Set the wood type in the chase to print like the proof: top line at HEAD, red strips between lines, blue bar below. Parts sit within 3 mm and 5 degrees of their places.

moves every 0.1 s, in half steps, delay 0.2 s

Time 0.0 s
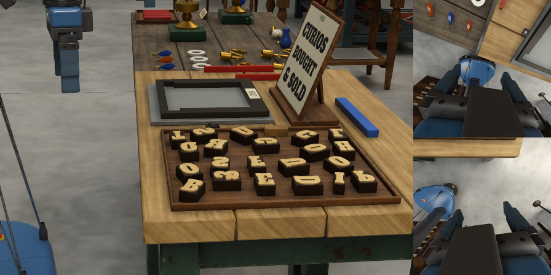C522 R447586529500600500530500405094e401539593 L464586716500600500530500405094e386540729

hold
R500504500 L500504500
R500516500e500516500 L500516500e500516500
R500530500e500534500 L498530500e500534500
R500542500e500542500 L498542500e498542500
R500550500e498542502 L500552500e498540500
R500548500e498540502 L500548500e500540500
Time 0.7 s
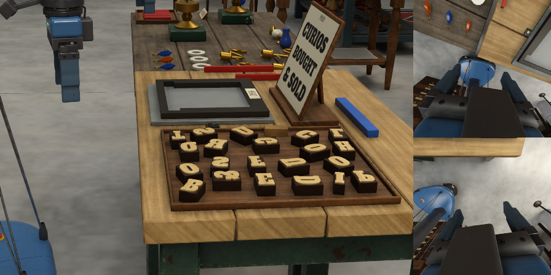C522 R447592529500600500530500405094e401543593 L464591716500600500530500405094e386544729

R498540500e500540500 L500538500e500540500
R498538500e500540500 L500536500e500540500
R498538500e500540500 L500538500e500540500
R500536500e500540500 L500538500e500540500
R500536500e500540500 L500538500e500540500
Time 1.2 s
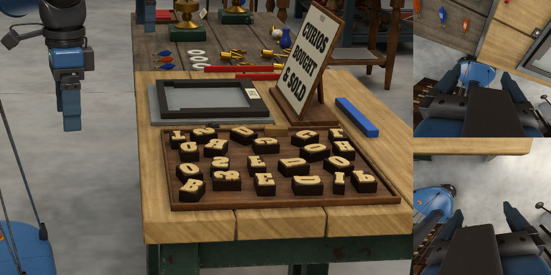C522 R447604529500600500530500405094e401554593 L464604716500600500530500405094e386555729

R500534500e500540500 L500534500e500540500
R500526502e502538500 L500524500e502536500
L500510500
hold
hold
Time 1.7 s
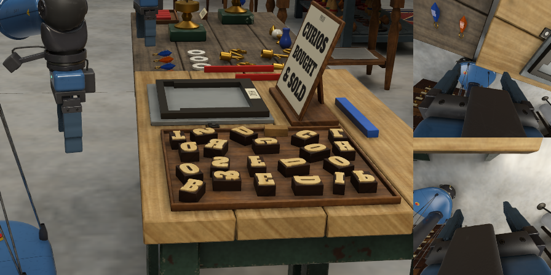C522 R447613529500600500530500405094e401565593 L464613716500600500530500405094e386566729

hold
hold
hold
B503495499
B508487499
B514478498
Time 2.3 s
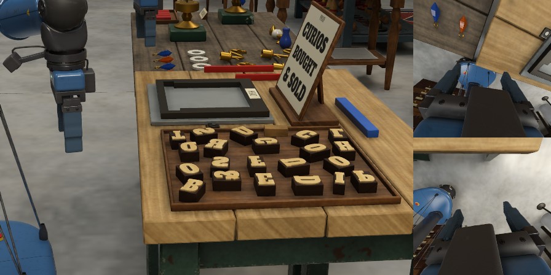C522 R447613529500600500530500405094e401565593 L464613716500600500530500405094e386567729

B520470497
R507508493 B525463495
B528457495
B531452494
B533448494
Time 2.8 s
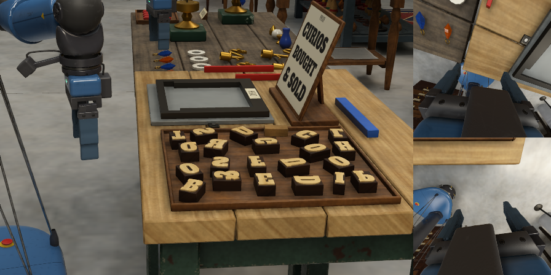C522 R457612518500600500529500404094e412565582 L476613705500600500529500404094e399567718

B535446494
B535446494
B535446494
B533449494
B531453495
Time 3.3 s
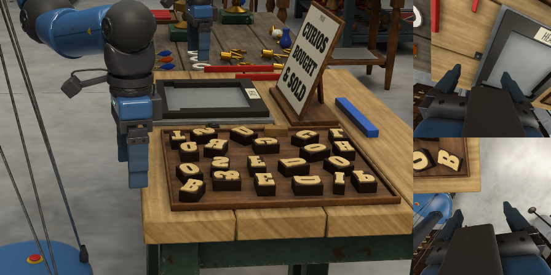C522 R480613492500600500527500404094e436565558 L504613679500600500527500404094e426567694

B527458495
B523463496
B519471496
B514479497
B508487498
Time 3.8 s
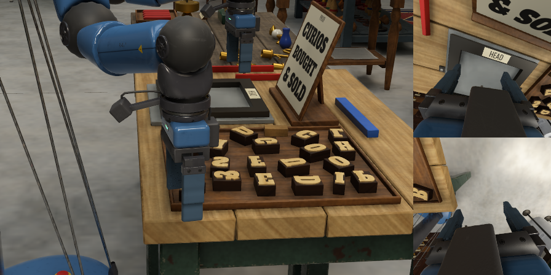C522 R500613470500600500525500403094e457565537 L527613656500600500525500403094e450567673

hold
hold
hold
hold
hold
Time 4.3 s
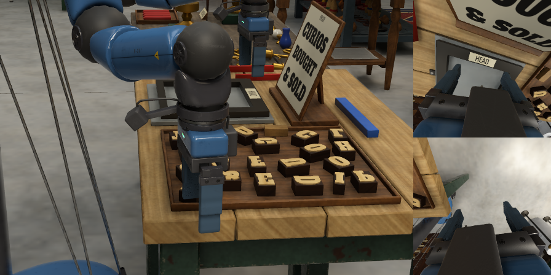C522 R505613464500600500524500403094e462565531 L533613650500600500524500403094e456567667

hold
hold
hold
hold
hold
